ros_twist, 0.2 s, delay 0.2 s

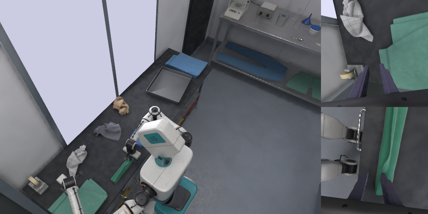R 329 -8 32, -2 0 -100, 100 4 -2, 36. L 518 425 176, 46 2 -89, -89 -4 -46, 30. Base. Camera -202 532 1639, 33 -53 -78, -81 -58 6

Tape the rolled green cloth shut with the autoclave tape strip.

right_twist: {linear: {x: 0.000, y: 0.000, z: 0.000}, angular: {x: 0.00, y: 0.00, z: 0.00}}
right_gripper: {position: 0.036}
left_twist: {linear: {x: 0.110, y: 0.116, z: 0.004}, angular: {x: 0.03, y: -0.21, z: -0.01}}
left_gripper: {position: 0.030}
cmd_vel: {linear: {x: 0.000, y: 0.000}, angular: {z: 0.00}}
